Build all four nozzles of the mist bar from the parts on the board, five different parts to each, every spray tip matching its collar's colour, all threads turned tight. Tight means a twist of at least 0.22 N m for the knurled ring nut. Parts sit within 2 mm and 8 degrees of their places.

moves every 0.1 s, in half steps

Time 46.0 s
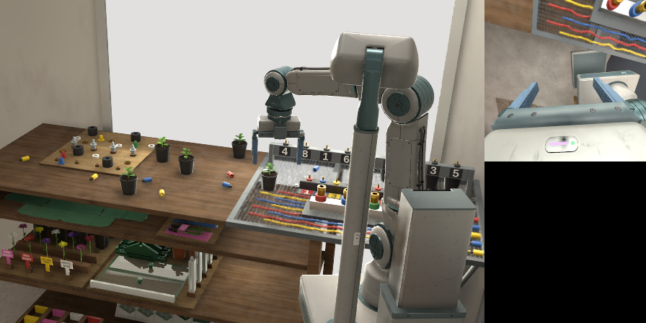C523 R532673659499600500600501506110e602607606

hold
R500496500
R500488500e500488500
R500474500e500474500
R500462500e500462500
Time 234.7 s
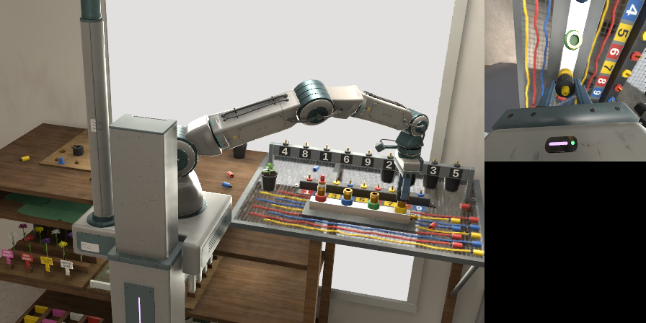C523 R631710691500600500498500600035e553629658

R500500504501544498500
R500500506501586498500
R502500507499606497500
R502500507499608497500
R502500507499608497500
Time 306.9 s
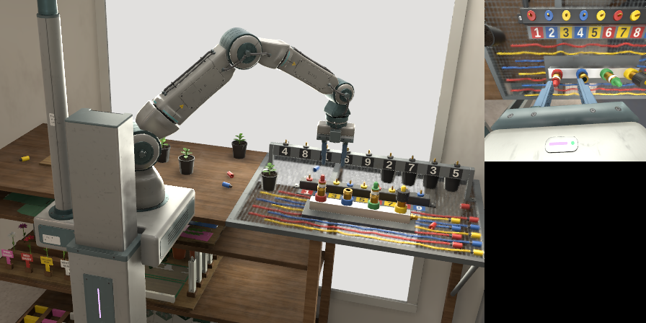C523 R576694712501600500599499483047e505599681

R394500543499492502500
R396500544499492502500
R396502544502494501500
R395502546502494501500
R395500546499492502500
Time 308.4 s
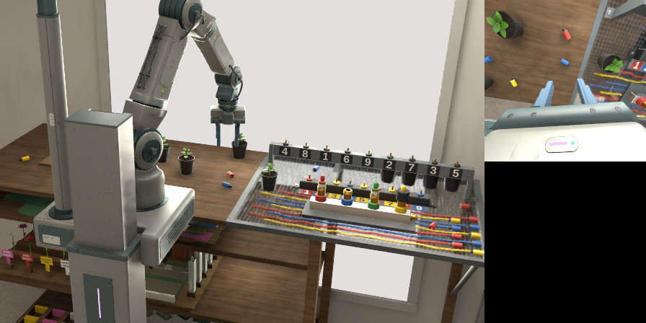C523 R494696746501600500600499504047e464577690

R396502544501492503500
R395502546500492500500
R396502544500492500500
R396502544500492500500
R396500544500492500500
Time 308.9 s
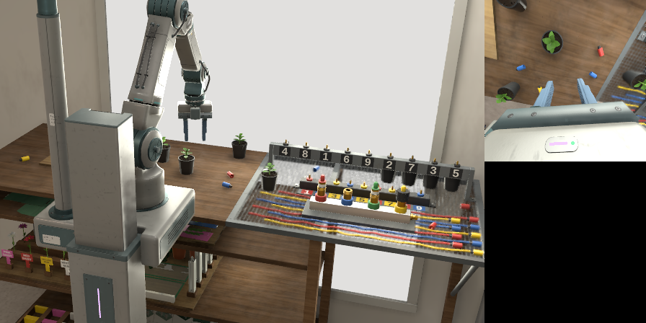C523 R466696758500600500599500511047e455577696

R395502546500492500500
R395502546502492501500
R396502544502490501500e475512531
R396502544500490500500
R396502544499492502500
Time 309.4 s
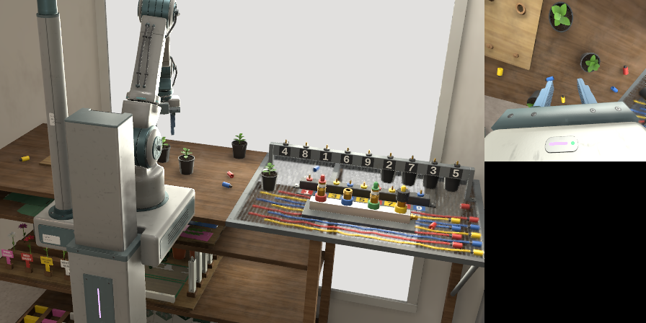C523 R439697769501600500598499519047e447579704

R395502546499492502500
R396502544502492501500
R396502544502494501500
R396502544500494500500
R396502544500492500500
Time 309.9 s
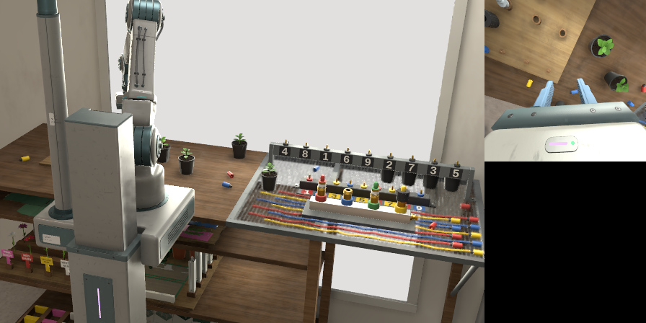C523 R414697779500600500597500525047e436586714

R396504544500492500500
R396502544502492501500
R396502544502494501500
R396504544502494501500
R396510544500494500500
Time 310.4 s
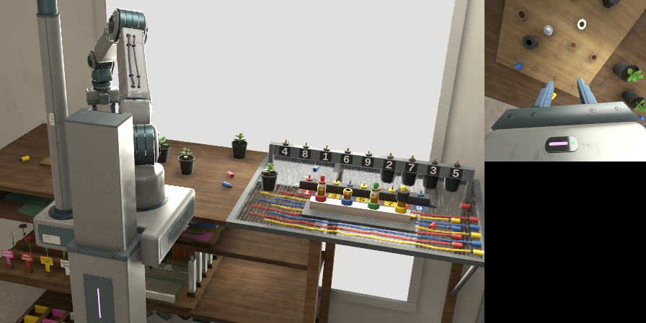C523 R383698792500600500595500532047e422596724

R398516545500492500500
R401530542
R409546538502494501500
R424568531502494501500
R443580526502494501500
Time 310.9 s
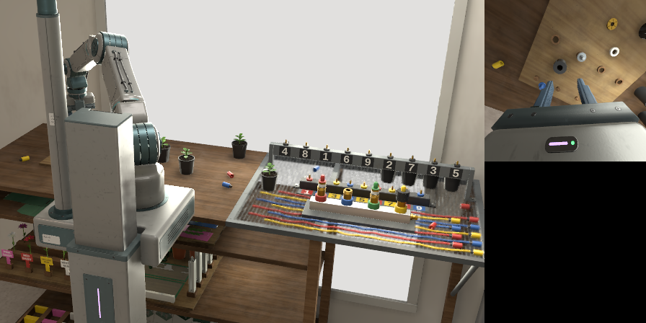C523 R360710801500600500593500537047e407616734

R468574516500494500500
R487556506
R497530501
hold
hold
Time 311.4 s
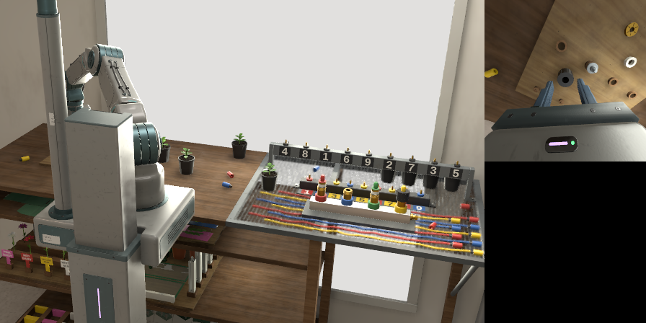C523 R357720803500600500592500539047e402627737

R501498498
R501500498
R500510500
R502524501
R502536501
